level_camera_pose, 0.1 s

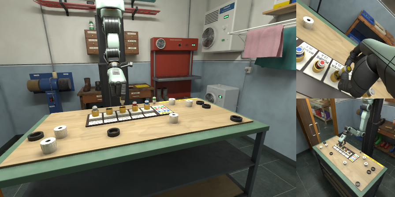R -140 199 693, 1 100 0, 27 0 -96, 7, tips 23 37 128, 24 73 131, 8 54 76, -13 52 67. Base. Camera 300, 0 27 96, 100 2 0
R465550423501600500527500404007t500500500i500500500m500500500r500500500 B500500500

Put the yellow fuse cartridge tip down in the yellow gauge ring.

R465551423500600500527500404000t501506498i501495497m500499501
